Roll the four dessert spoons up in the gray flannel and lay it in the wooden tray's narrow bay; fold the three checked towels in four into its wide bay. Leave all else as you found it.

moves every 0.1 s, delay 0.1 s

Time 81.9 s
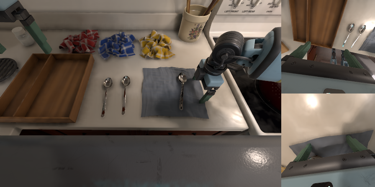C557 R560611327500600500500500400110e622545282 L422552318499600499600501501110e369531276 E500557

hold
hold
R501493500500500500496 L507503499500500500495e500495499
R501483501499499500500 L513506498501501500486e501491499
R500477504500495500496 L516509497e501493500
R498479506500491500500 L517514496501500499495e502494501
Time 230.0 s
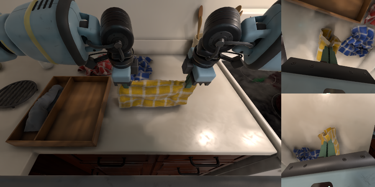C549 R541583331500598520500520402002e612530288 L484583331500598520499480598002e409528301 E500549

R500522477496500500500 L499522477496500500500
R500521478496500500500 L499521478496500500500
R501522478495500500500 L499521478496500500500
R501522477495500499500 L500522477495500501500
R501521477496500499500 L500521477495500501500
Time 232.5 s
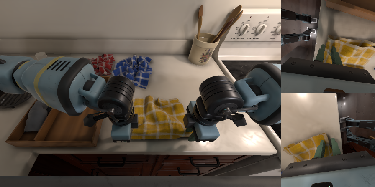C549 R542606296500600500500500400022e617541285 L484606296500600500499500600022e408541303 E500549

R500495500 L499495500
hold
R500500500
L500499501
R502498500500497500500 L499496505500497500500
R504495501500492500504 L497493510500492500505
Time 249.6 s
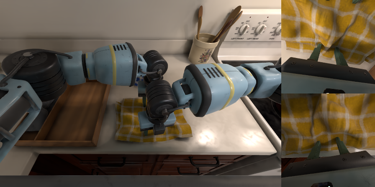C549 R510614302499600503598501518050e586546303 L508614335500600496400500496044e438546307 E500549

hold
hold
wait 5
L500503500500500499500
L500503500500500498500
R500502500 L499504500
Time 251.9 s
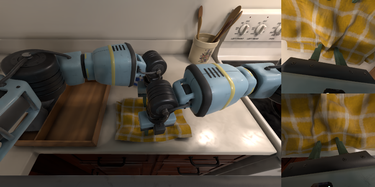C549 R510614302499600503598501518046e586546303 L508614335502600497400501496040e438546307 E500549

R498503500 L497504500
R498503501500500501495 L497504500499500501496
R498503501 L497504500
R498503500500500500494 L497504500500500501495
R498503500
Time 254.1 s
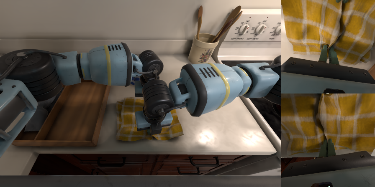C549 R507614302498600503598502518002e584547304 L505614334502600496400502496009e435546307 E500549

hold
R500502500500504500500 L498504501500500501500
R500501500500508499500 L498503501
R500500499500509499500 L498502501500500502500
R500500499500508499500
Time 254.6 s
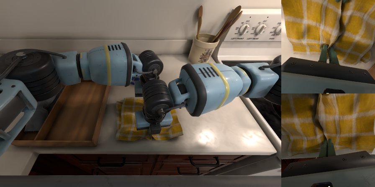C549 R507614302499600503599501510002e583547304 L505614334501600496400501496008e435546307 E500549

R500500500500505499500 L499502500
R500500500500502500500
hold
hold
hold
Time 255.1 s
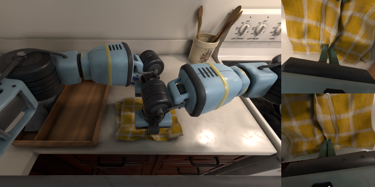C549 R507614302499600504600500504002e583547304 L505614334500600496400500496008e435546307 E500549

L500500500500500500495
hold
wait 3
L500500500
hold
hold
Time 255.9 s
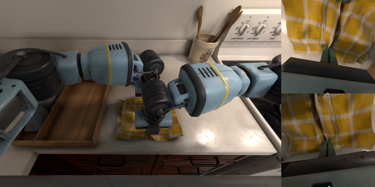C549 R507614302499600504600500504002e583547304 L505613334500600496400500496003e435546307 E500549

hold
L500501500500500500510
L500501500500500500504
L500501500500500500494
hold
hold
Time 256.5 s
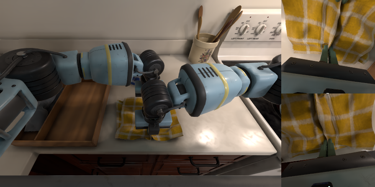C549 R507614302499600504600500504002e583547304 L505614334500600496400500496005e435546307 E500549

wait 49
R499494500 L499496501500500501500
R499487500 L498490501
R498479499 L498481501501500500495
R498475499500501501500 L497475500500500500500
R496472499500501503500 L496472500
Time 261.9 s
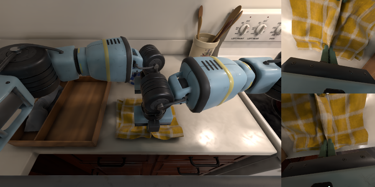C549 R506607302499600504600501504002e583544304 L505608334500600496400500496003e435543307 E500549

R496472500500501503500 L497471500499501500500
R496472500501501503500 L497471501
R495472500501501503500 L496472501499501500500
R495473500500501503500 L496473501
R495473500500500503500 L496472501
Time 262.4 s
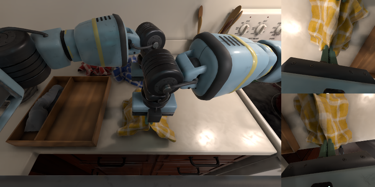C549 R504591302493600505600507502002e584536303 L503592334500600495400500498003e433535307 E500549

R496472500500500502500 L496472501499501500500
R496472500501501502500e500484498 L497472500
R495472500501501503500e500483497 L497472501
R495473500500501503500e501485497 L496473501500501500500
R496479500500501502500 L497478500
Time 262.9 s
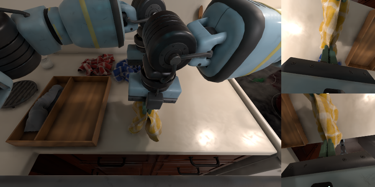C549 R501575302488599507599512501002e585528302 L501576335500600494400500499003e432528305 E500549

R497485500500500502500 L498486500
R499492500 L499492501499500500500
R500498500
hold
hold
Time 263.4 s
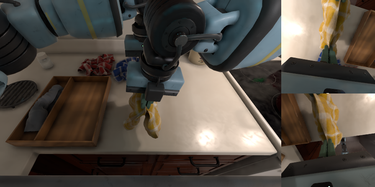C549 R500570302486599507599514501002e584525301 L500570335500600492400500499003e432524305 E500549

hold
hold
hold
hold
hold
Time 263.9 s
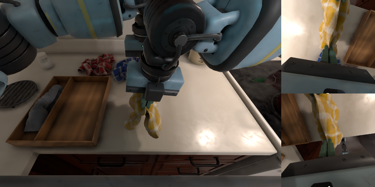C549 R500570302486599507599514501002e584525301 L500570335500600493400500499003e432524305 E500549

hold
hold
hold
hold
hold
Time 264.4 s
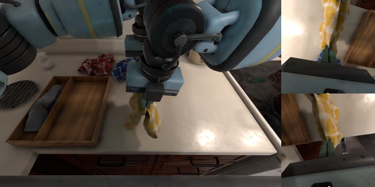C549 R500570302486599507599514501002e584525301 L500570335500600493400500499003e432524305 E500549

hold
hold
hold
hold
hold
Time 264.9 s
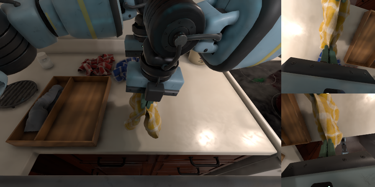C549 R500570302486599507599514501002e584525301 L500570335500600493400500499003e432524305 E500549

hold
hold
hold
hold
hold
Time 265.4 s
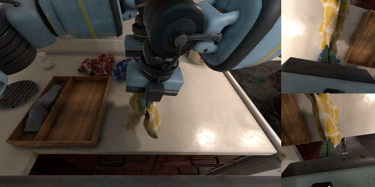C549 R500570302486599507599514501002e584525301 L500570335500600493400500499003e432524305 E500549

hold
hold
hold
hold
hold
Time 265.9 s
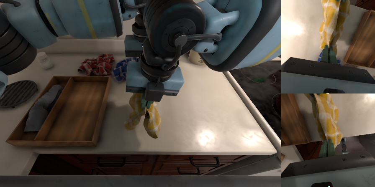C549 R500570302486599507599514501002e584525301 L500570335500600493400500499003e432524305 E500549

hold
hold
hold
hold
hold
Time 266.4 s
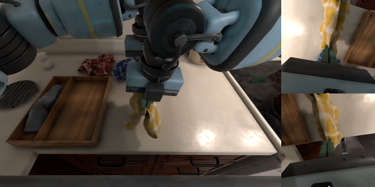C549 R500570302486599507599514501002e584525301 L500570335500600493400500499003e432524305 E500549

R493499500500501502500 L493499501501500501500
R485499501500501504500 L485498502
R476498501500500506500 L476497502500500502500
R469497502500500507500 L469497503
R467496502500500508500 L467496503500500502500
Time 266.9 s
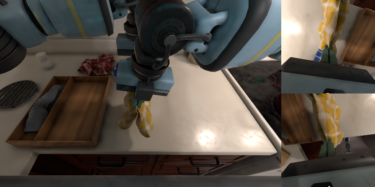C549 R490569303478597507598522500002e579526303 L490569335498600493400498499003e424524304 E500549

R467497502500500508500 L467496502500500503500
R467497501500500508500 L467497502500500503500
R467497502500500508500 L467498503500500503500
R467498502500500508500 L467498503
R467499502500500508500e482503502 L467498503500500502500
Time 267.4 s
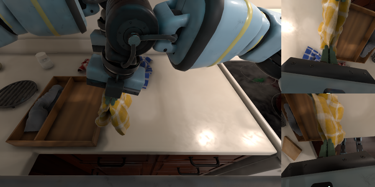C549 R474567304466594507594534500002e570528305 L473568336493600493400493499003e413523302 E500549

R467499502500500507500 L468499503500500502500
R467500502500500507500 L467500503500500502500
R467501502499500507500 L467502503500500502500e479496490
R467501503500500507500 L467501503500500502500e481488488
R466501502500500507500 L467500503500500502500e480491487
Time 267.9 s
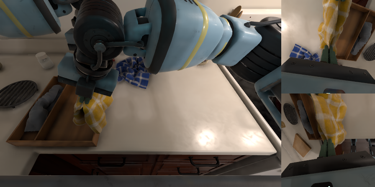C549 R454568306453588507588547500002e556531306 L453568338490599493401490500003e399521295 E500549

R467501502500500506500 L468501503501500502500
R467501502500500506500 L468500503501500502500
R466502502500500507500 L467501503500500503500
R467501502500500507500 L467501503
R467501502500500506500 L467501504500500502500
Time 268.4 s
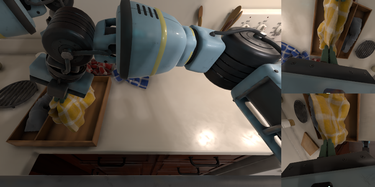C549 R437568307444583507583556500002e546534305 L437569339486599493401486499003e390522291 E500549

R467501502500499506500 L467501503500500502500
R467501502500499507500 L468501503500500502500
R469502502500500507500 L469503503501500502500
R473506502500500505500 L473506503501500502500
R481515501500500504500 L482515502
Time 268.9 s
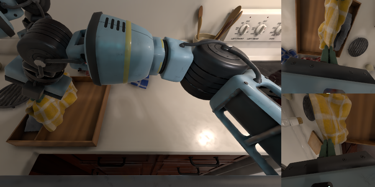C549 R420569308435576506576565500002e533539302 L419570340483598493401483499003e382524285 E500549

R491524501 L492523501500500501500e495508498
R499529501 L499528501e498509501
R505529500500500499500 L506528501500500501500e502508504
R514525499500500496500 L514525500500500502500
R521523499500500493500 L520523500501500503500
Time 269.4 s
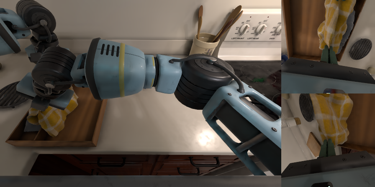C549 R419584308435576507576565501002e532547302 L419584341481598492402481499003e381529285 E500549

R524522500500500492500 L523522500
R523523500500500492500 L523523500500500501500
R522524501500500491500 L522523500
R521525500499500490500 L522524500
R522524500499500490500 L521524500
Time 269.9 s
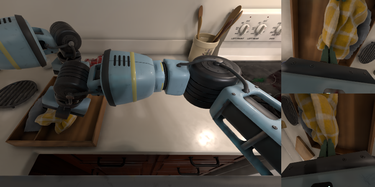C549 R431597308449586507586551500002e537548303 L431597341479597493402479499003e388534292 E500549

R522524500500500491500 L521524501
R522524500500500491500 L522524501
R521523500500500491500 L521523500
R517518500500500492500 L517518500
R512513500500500494500 L512513500
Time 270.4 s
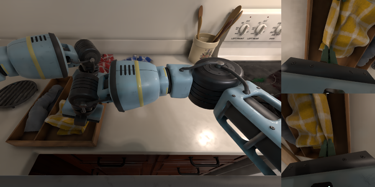C549 R442609308462592507592538500002e539550304 L441609341479597492402479499003e394539296 E500549

R506507500 L506508500
hold
hold
R500501500500500500510 L500501500500501500510
R501501500500500500507 L501501500500500500507
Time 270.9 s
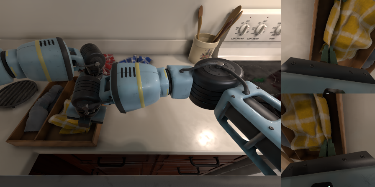C549 R444611308465594507594535500004e540550304 L444611341479597493402479499003e397541298 E500549

R502500500500500500505 L502500500500500500507
R502499500 L502499500
R502498500500500500504 L502498500
R504493500 L503493500
R505487500 L504487500
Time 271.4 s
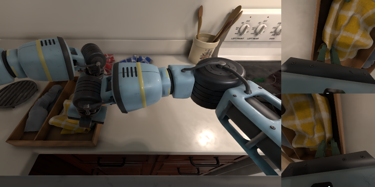C549 R446610308465594507594535500018e542549304 L445610341479597493402479500016e398541298 E500549

R506478500500499500500 L506478500500499500500
R507473500500498499500 L506473500500498500503e504484501
R505481500 L504481500
hold
hold
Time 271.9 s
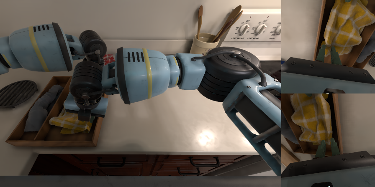C549 R448600308466594506594534502018e544544305 L447601341479598493402479498019e399535299 E500549

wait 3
L500500500
hold
R502498500 L500498501500502499500
R507493501499500498500 L500493502501504497500
R513487502498500496503 L501487504501507494503
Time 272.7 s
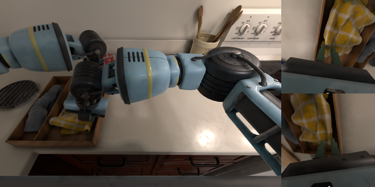C549 R449599308466594506594534502018e545543305 L447600341480598493402480500019e398535298 E500549

R518482501497500495500 L502482506501511491500
R522480502497500494500 L502480507502514490500
R523480504497500493500 L503480507503515491500
R524483506498499493504 L504483507502515493503
R525488509500500495500e515487500 L506488508502515495500
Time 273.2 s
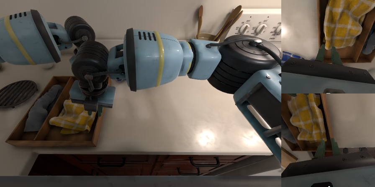C549 R460589310477597501597523500025e551536306 L449590344495600500403495523025e393533295 E500549

R527493512501500496500e518489500 L508493510502516498500
R528497515502500496500 L510496510503517500500
R528499516502500496500 L510499510503517502500
R527499516502500497500 L510498510503517502500
R528499516503501497500 L510498510503517502503
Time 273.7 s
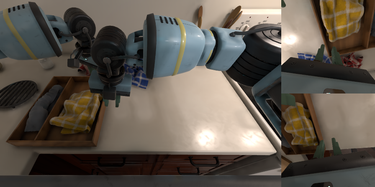C549 R475587318484599504599516501025e562533306 L453587350497600505415495552025e397532297 E500549

R528499516503501496500 L510498510503517502500
R528499516503500496503 L510498510503518502500
R528499516503500497500 L509498510503518502500
R528498516502500497500 L510498510503517501500
R528498516502500497500 L511498510503517501500
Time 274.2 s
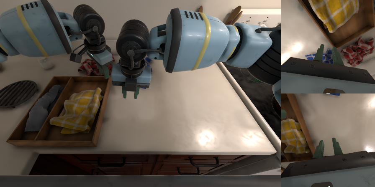C549 R491586327490599510600510501028e573532305 L459586356496599512438488577028e403532300 E500549

R527499516503501497500 L510498510503517502500
R528499516503501496500 L510498510503517502500
R528498516503500496500 L510498510503517502503
R528498516503500497500 L511498510503517502500
R525499514502500497500 L510498509503516501500
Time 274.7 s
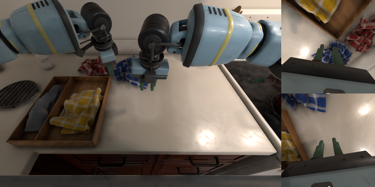C549 R506586335497599515600503501028e583531303 L464585361498598518467482593031e408532302 E500549

R520499512502500498500 L507498507502512501500
R512499508 L504499504501507501500
R505500503500501499500 L502500502501503500500
hold
L499500500500500500500
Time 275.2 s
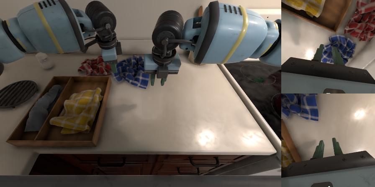C549 R514585340499599517600501500028e586530302 L467584364500598521482479596031e409532302 E500549

hold
hold
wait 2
L501500500
hold
hold
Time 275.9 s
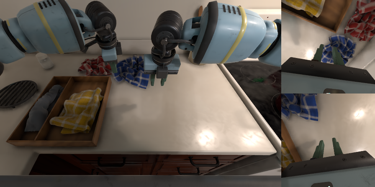C549 R514585340500599517600500500028e586530302 L468584364500598521482479596031e409532302 E500549

hold
L496501496499496500503
L492502493498492500508
L487504490497488500500
L484505486496484500505e489497496
Re501495499 L483506485495482500500
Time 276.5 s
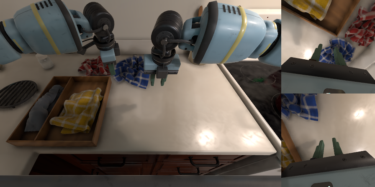C549 R514585340500599517600500500028e586531302 L463586360497598518468482593044e405532301 E500549

L484506485495482500506
L484506485495483500500
L483506485495483500505
L483506485495482500500
L484506485495482500506
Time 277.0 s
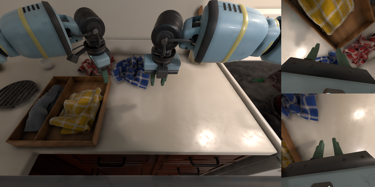C549 R514585340500599517600500500028e586529302 L455588352493599508441490580055e400532299 E500549

L483506485495482501500
L484505485495483501506
L484505485496483500500
L484506485496482500505
L484506485495482500500
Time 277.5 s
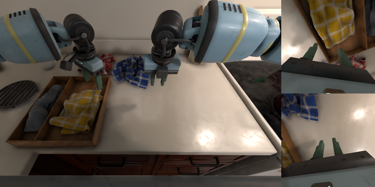C549 R514585340500599517600500500028e586529302 L445592343492600496416496554072e391534294 E500549

L484505485495483500506
L485505485495483500500
L485505486495483500500
L488504489496486500500
L491503492498491500500e492499494
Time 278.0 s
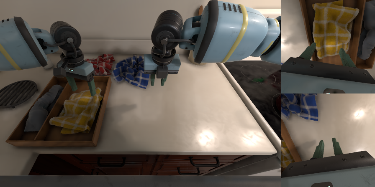C549 R514585340500599517600500500028e586529302 L437594336495599485403499526078e385536290 E500549

L496502495499495500500e496498497
L499500499499498500503e499499499
hold
R500500500
hold
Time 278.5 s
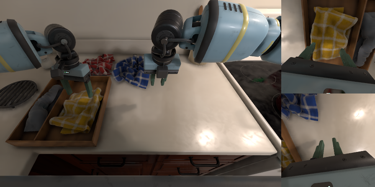C549 R514585340500599517600500500028e586529302 L435595333497598483401500517081e383536289 E500549

hold
L503501509501501500500
L506502520502501500500
L508503531503500500500
L510503539504500499500
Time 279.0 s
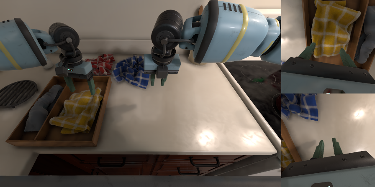C549 R514585340500599517600500500028e586529302 L437596342497599485401499517081e388536292 E500549

L512504542504500499500
L512504541504500499500
L510503534504500500500
L507502524503500500500
L503500512
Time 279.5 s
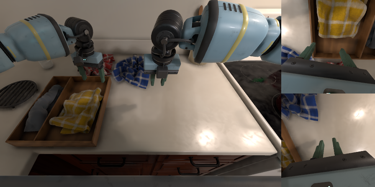C549 R514585340500599517600500500028e586529302 L442598360498600490402499517081e401538300 E500549

hold
hold
hold
L498500497500504500500
L495500492501508499500
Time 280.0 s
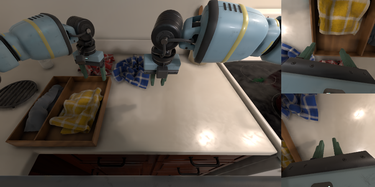C549 R514585340500599517600500500028e586529302 L442598361498600491402499518081e404539301 E500549

L491500486501513499500
L489500483501516499500
L489500482500517499500
L489500481500518499500e479496488
L489500481501519499500
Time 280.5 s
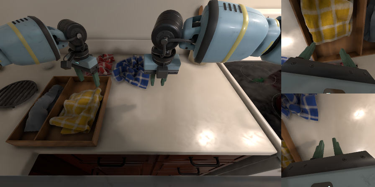C549 R514585340500599517600500500028e586529302 L437597352497600494412501548081e391537295 E500549

L489500481501518499500
L489499482500518499500
L489499482500518499500
L489500482501517499500
L489500481501518499500
